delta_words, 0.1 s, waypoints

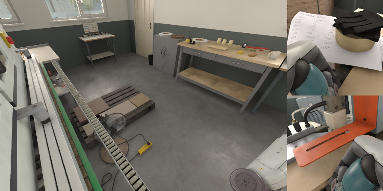R 290 602 -409, -8 74 -66, -99 2 14, 0, tips 30 55 100, 26 57 152, 9 54 93. L 490 600 -681, -48 87 12, -1 -15 99, 0, tips 30 -54 100, 26 -60 154, 9 -55 93. Base. Camera 1518, -1 61 79, 100 2 0

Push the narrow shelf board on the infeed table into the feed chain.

R left 5 down 3 near 2 cw 1t499499500i498515504 L left 15 down 1 away 23 tipaway 0t500499500i500499500 B500500501
